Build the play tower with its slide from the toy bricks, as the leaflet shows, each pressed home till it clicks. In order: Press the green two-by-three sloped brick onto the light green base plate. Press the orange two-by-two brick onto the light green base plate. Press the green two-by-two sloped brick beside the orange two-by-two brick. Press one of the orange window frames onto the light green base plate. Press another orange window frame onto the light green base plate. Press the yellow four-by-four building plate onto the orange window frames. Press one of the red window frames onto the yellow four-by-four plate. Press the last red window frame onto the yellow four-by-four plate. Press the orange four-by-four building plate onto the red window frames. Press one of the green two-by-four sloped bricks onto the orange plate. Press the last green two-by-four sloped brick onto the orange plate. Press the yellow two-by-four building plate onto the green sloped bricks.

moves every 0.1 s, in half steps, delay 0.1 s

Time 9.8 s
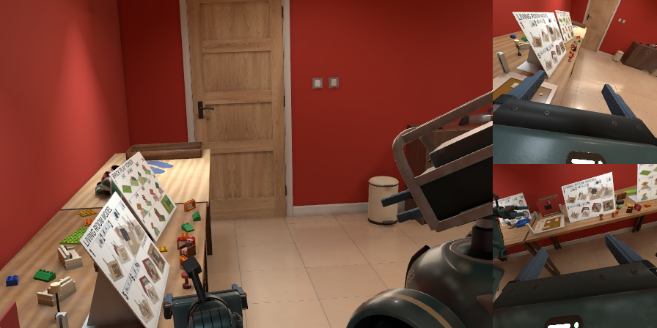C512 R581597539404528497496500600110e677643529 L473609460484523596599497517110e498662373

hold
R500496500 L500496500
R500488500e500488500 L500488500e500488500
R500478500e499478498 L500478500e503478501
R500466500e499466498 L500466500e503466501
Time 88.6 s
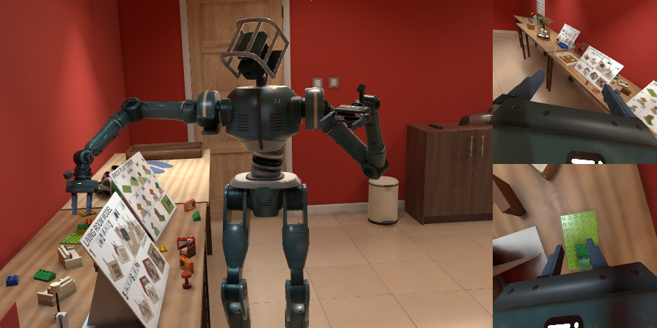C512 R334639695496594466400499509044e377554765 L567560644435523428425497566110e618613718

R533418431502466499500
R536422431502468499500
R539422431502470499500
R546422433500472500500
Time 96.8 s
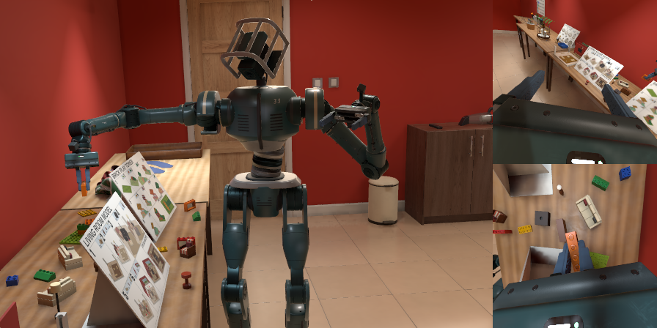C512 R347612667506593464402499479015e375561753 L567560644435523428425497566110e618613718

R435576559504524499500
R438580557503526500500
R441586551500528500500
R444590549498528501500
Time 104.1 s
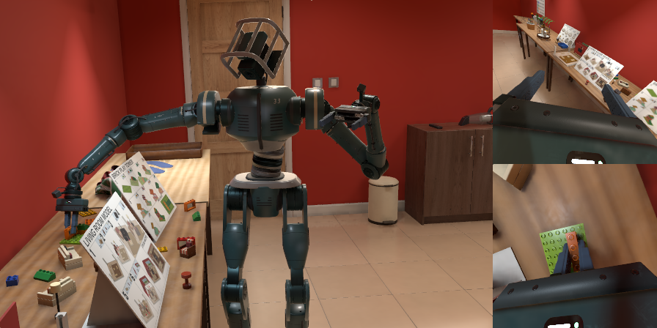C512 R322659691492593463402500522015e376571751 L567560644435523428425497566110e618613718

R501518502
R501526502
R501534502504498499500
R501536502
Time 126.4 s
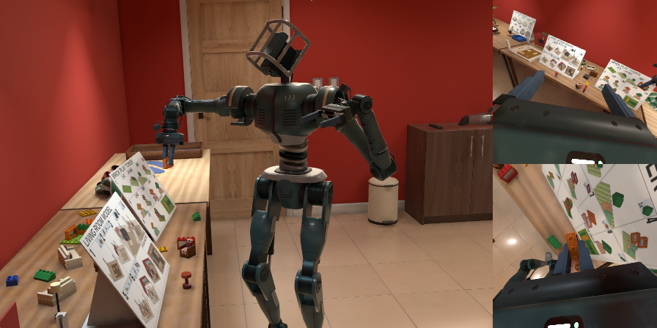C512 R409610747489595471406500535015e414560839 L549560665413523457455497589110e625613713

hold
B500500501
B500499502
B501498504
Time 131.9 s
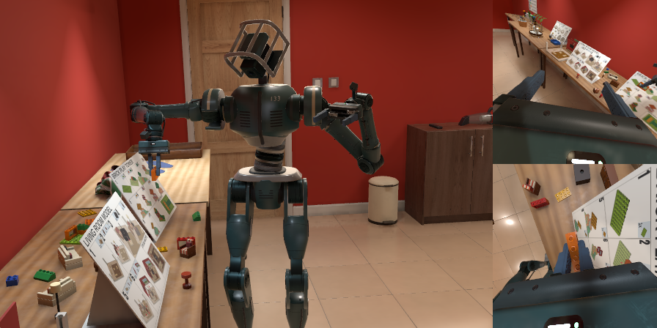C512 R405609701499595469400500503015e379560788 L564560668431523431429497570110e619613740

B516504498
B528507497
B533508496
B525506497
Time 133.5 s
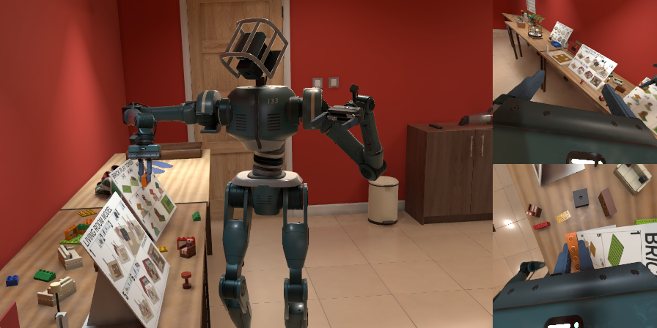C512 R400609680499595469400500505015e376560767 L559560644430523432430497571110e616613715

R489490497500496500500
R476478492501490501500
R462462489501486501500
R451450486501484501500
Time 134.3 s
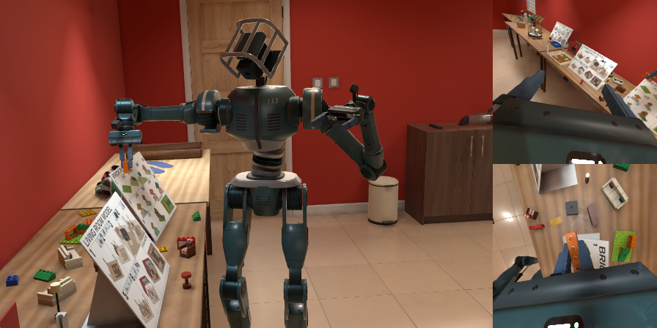C512 R383593677502595468400500494015e375559766 L559560644430523432430497571110e615613715

R407476522494492494500
R406500534499480493500
R410530536502478493500
R419554533502482496500
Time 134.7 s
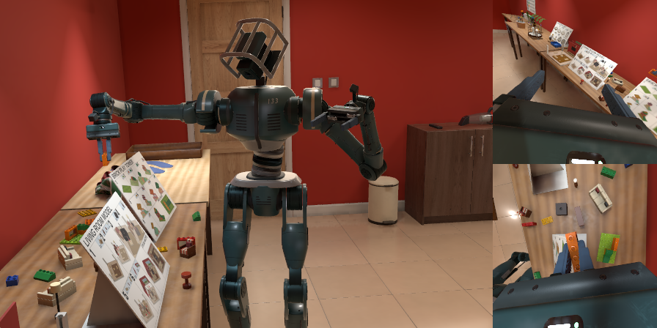C512 R362591683510594467401504484015e376557770 L559560644430522432430497571110e615613715

R430576525501494499500
R440588518501504501500
R452598510501514501500
R459602506503520503500
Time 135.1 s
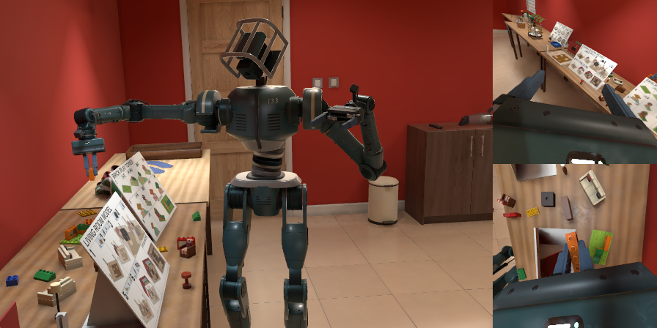C512 R350605686510594468402505483015e376557771 L559560644430523432430497571110e615613715

R465604503501524504500
R467604501501524504500
R469606499501526504500
R469604499501526504500
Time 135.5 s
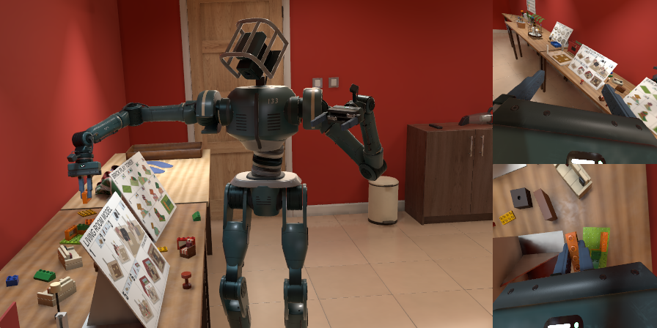C512 R341630687502595468400503502015e376561767 L559560644430523432430497571110e616613715

R470602501501526504500
R476594501501522504500
R483582500503518503500
R487566501501512501500
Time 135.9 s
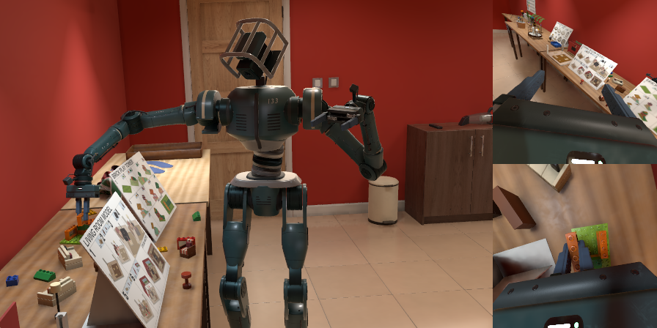C512 R336649687495595469402501518015e376569761 L559560644430523432430497571110e616613715

R492548500501506501500e502516476
R497532500e502508484
R499514499499502501500
R501508501
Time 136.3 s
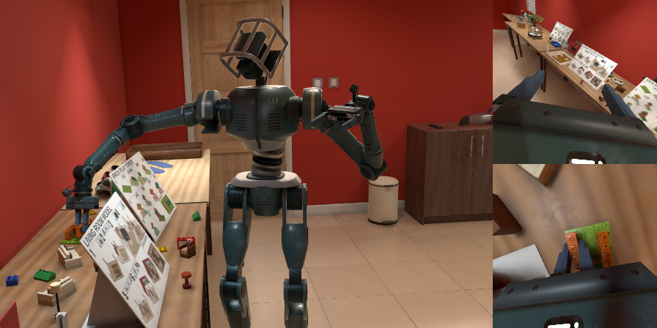C512 R334657687493595470402500521015e376571758 L559560644430523432430497571110e615613715

R500500500500500500500
hold
hold
hold
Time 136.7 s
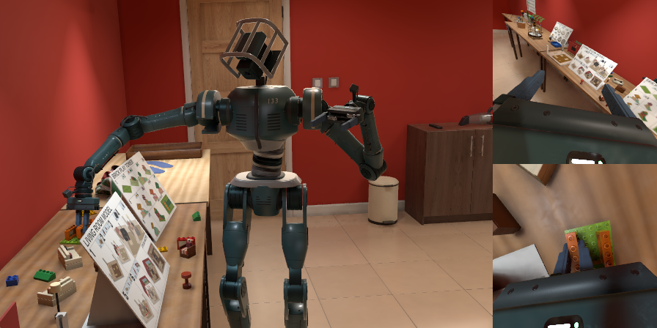C512 R334657687493595470402500521015e376572758 L559560644430523432430497571110e615613715

hold
hold
hold
R501500501
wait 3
R497500511497500500500
R494502520
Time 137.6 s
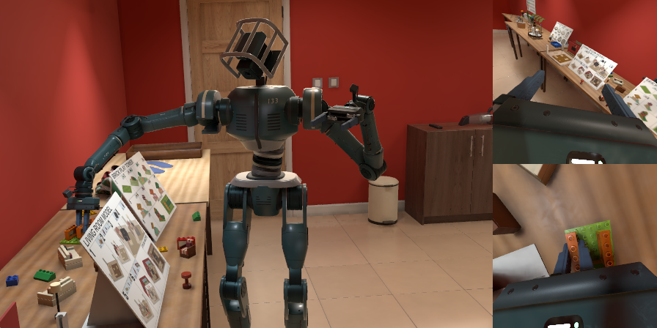C512 R335657687493595470402500521015e376571758 L559560644430523432430497571110e615613715

R494504517497500500500
R497508506
R500508500
R501508499
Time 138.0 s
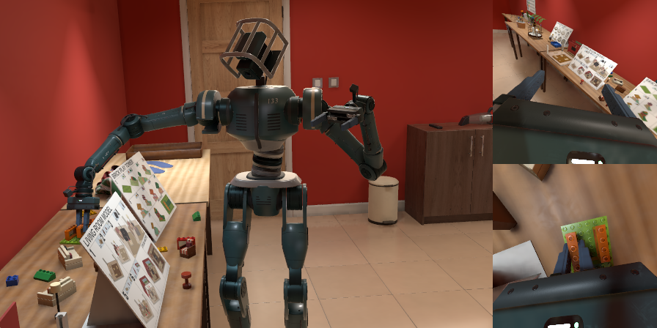C512 R333658690493594468402500521015e376571760 L559560644430523432430497571110e615613715

hold
hold
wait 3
R499502501
hold
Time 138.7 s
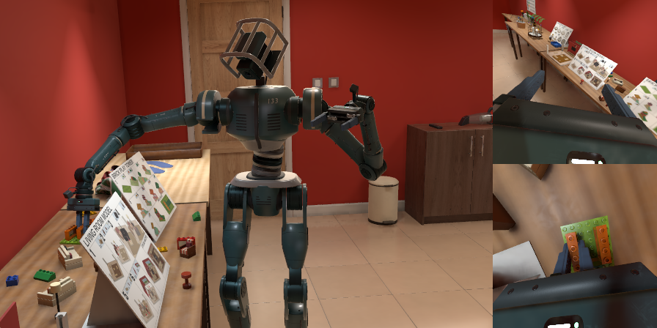C512 R334659689493594468402500521015e376571759 L559560644430523432430497571110e615613715

R500506500
R500508500
R500512500501500501500
R500514500
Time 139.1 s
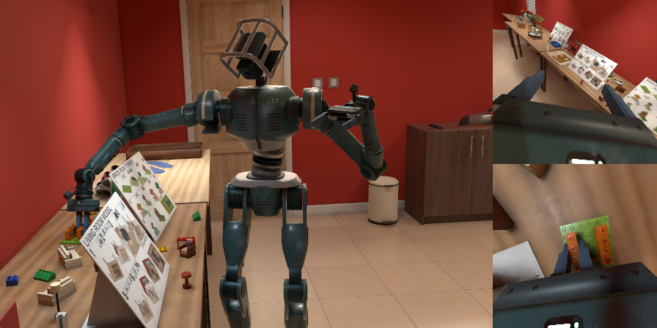C512 R333660690493595468402500521015e376572759 L559560644430523432430497571110e615613715

R501522499503500500500
R501530499
R501530499500500500500
R501530499499500501500
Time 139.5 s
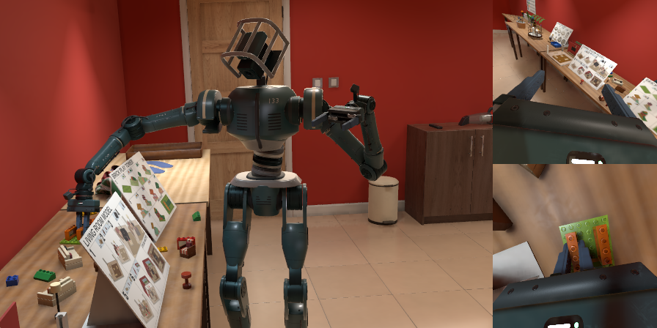C512 R333660690492595469402499522015e376573758 L560560644430522432430497571110e615613715

R500530500497500500500
R500530500497498497500
R500520500500498497500
R501512501
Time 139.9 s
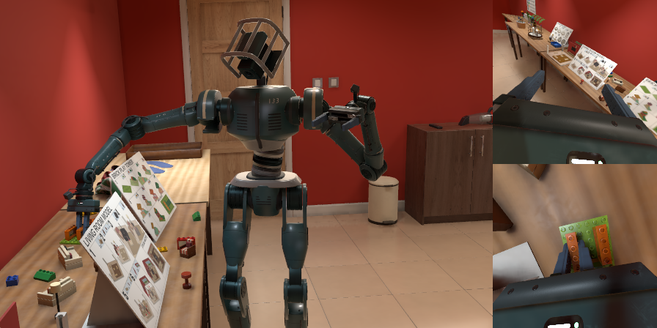C512 R333660689493594467402500522015e376572758 L560560644430522432430497571110e615613715

R501510501503498500500
hold
R501508501503500500500
hold
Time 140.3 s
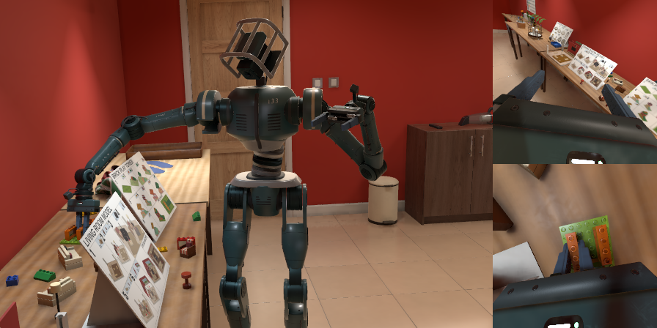C512 R333660689492594467402500521015e376572759 L559560644430522432430497571110e615613715

hold
R500500500
R500494500
R501492499
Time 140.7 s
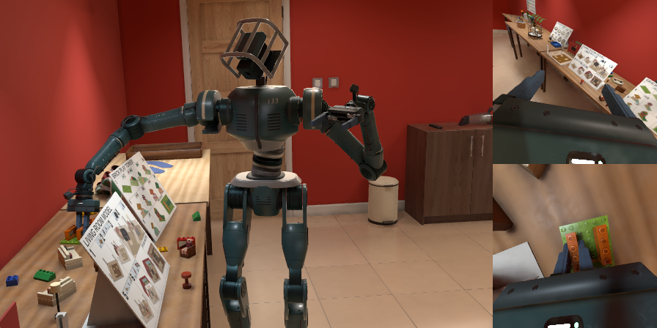C512 R333660690492594468402500522015e376572759 L559560644430523432430497571110e615613715

hold
hold
hold
hold
hold
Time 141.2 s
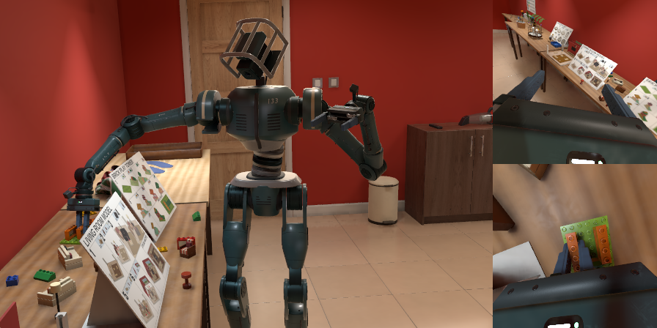C512 R333659689493595469402500522015e376571759 L559560644430523432430497571110e616613715

hold
R499500499
R499500499499498501500
hold
R500502500
R500506500
R500510500
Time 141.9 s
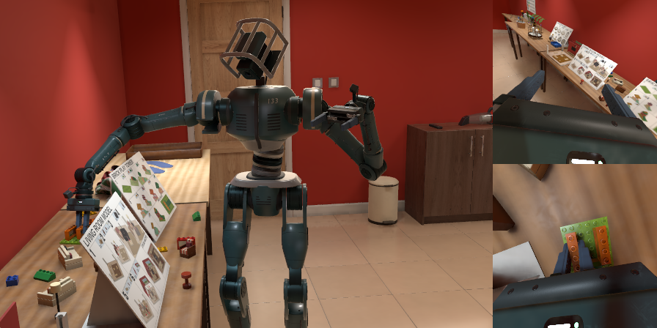C512 R333659689492594468402499521015e376572759 L559560644430523432430497571110e615613715

R500512500
R500514500
R500520500503500500500
R500528500
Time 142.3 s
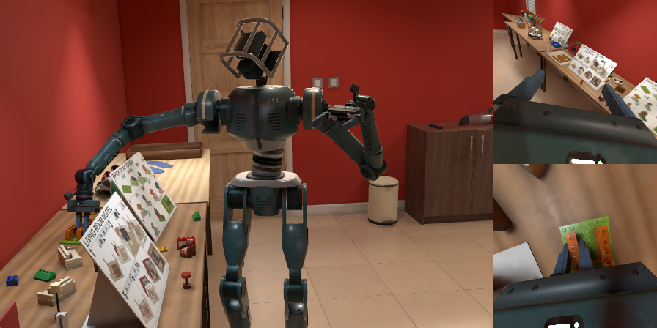C512 R333660689492594468402499521015e376572759 L559560644430522432430497571110e615613715

R500526500501500501500
R501524501499500501500
hold
R501522501500500497500
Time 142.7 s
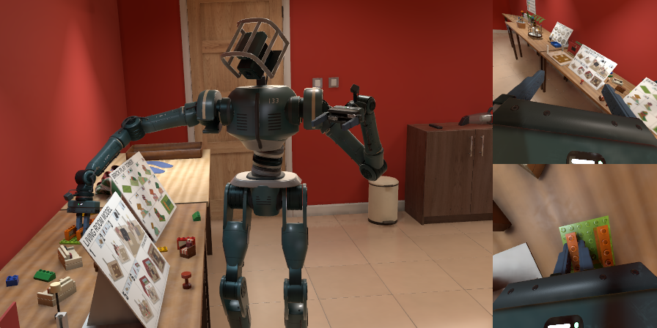C512 R333661689491594467402499521015e377573758 L560560644430522432430497571110e615613715

R501512501
R501502501501500499500
R501500501
hold
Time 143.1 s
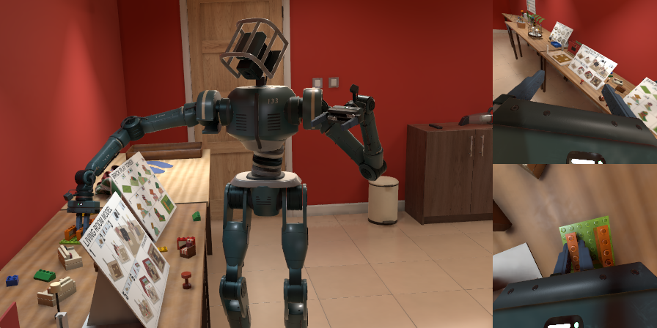C512 R333661689492594467402499521015e376573759 L559560644430523432430497571110e615613715

hold
hold
R500500500500500500513
hold
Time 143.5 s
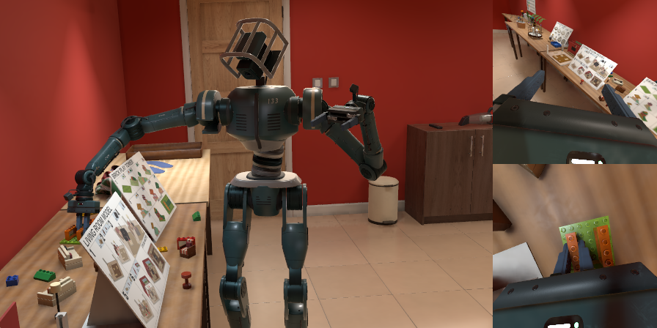C512 R333661689492594468402499521015e376572759 L559560644430523432430497571110e616613714

hold
hold
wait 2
R500486500500502500540
R499466499500504500540
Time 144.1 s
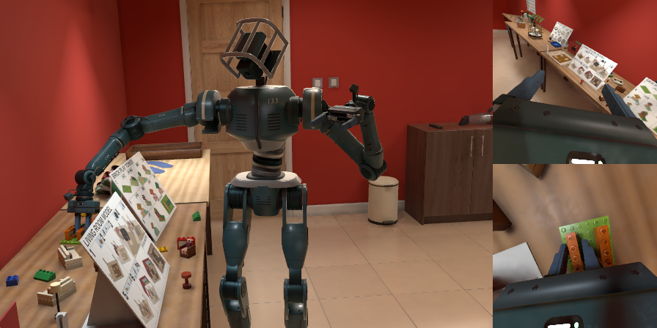C512 R333660689492594468402499522032e376572759 L559560644430523432430497571110e615613715

R497442503500510500540
R496430507500516500540
R492432521500524500540
R491444534500532500500
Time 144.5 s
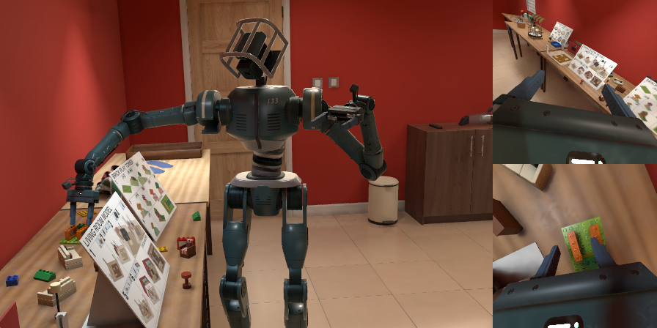C512 R333647691488594469405499533068e376565765 L559560644430523432430497571110e615613715

R488468542500536500500
R488486545500538500500
R489498549500538500500
R487500551500538500500
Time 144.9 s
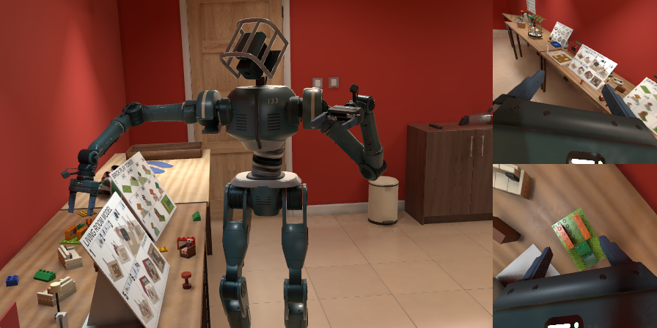C512 R331642699481594472416499554090e376559771 L559560644430523432430497571110e615613715

R487502551500538500500
R487502551500540500500
R489502549500538500500
R487500551501538501500
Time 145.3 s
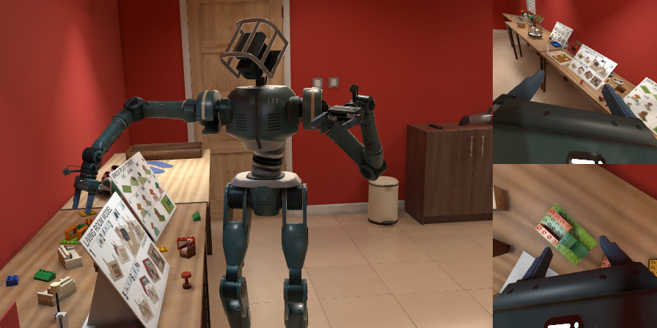C512 R328643711473594478436500577090e377553776 L559560644430523432430497571110e615613715

R487500551501538501500
R487500551500538500500
R490500551500538500500
R490500551500538500500
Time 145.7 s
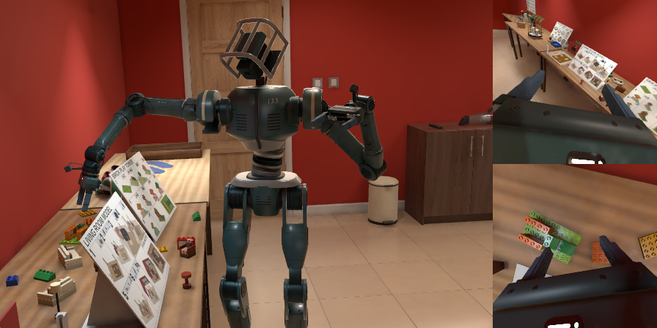C512 R325643721468594486460500591090e378550779 L559560644430523432430497571110e615613715

R489500549500538500500e505492514
R489500549501538501500
R489500549501538501500
R492500552501538501500
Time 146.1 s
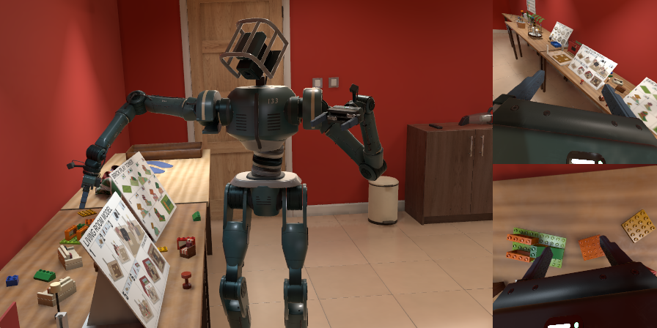C512 R323643732465594495486500599090e379548781 L559560644430523432430497571110e615613715

R492500552500538500500
R492502552500538500500
R489500552500538500500
R489500549501538501500
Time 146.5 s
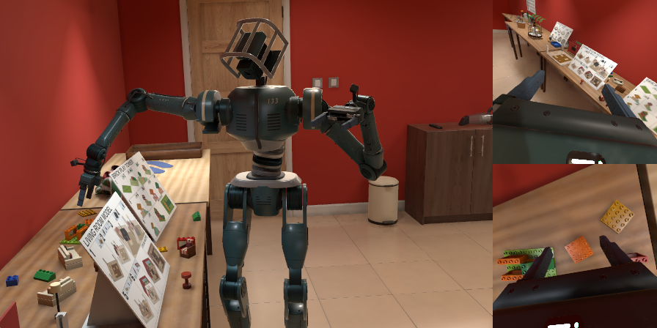C512 R322643741465594503511500599090e380546782 L559560644430523432430497571110e615613715

R492500549503538500500
R493500551503538500500
R492500552500538500500
R490502551500538500500
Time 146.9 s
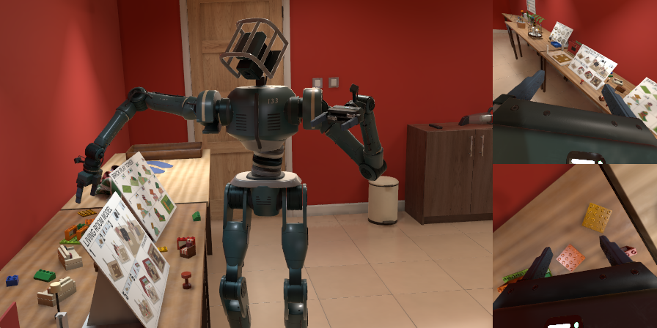C512 R320643752467594513537500593090e380545783 L559560644430523432430497571110e616613715

R492506549501538501500
R492514546501538501500
R489528544501536501500
R488542539500534500500
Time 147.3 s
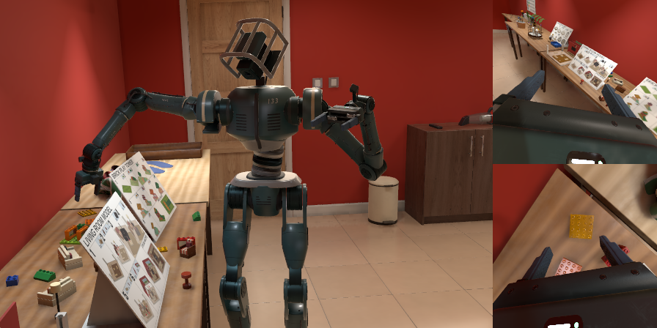C512 R317646763472593523564500577090e379546782 L559560644430523432430497571110e615613715

R488550531500528500500
R489550524501524501500
R491542517501518501500
R494530511500512500500
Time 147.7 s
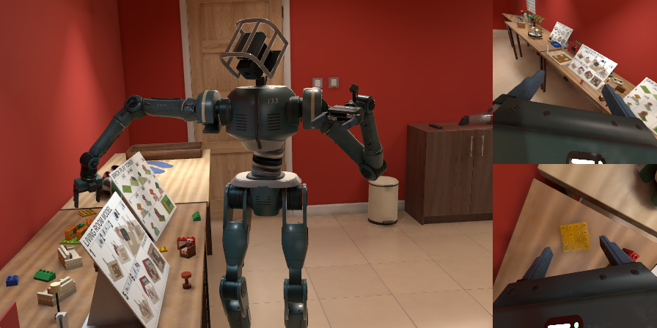C512 R315656768477593527577501564090e377554776 L559560644430523432430497571110e615613715

R497516506
hold
hold
hold
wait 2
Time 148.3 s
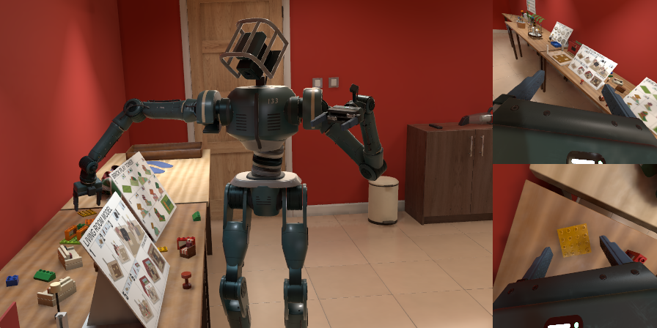C512 R314658769477593527578501563090e377556775 L559560644430523432430497571110e615613715

hold
hold
hold
R500502500
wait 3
R496510504501502499500
R493520507
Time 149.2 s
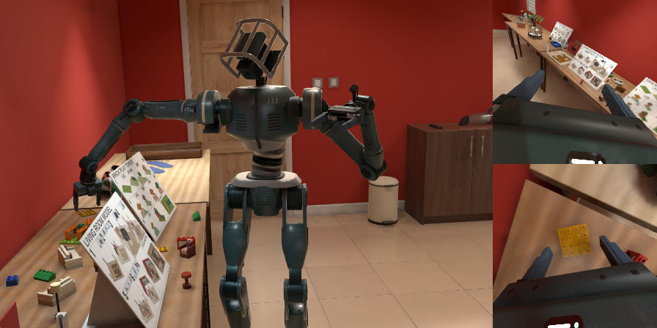C512 R314658769477593527578501562090e377557775 L559560644430523432430497571110e615613715

R491528508500502500500
R493528510
R496522507
R497514506
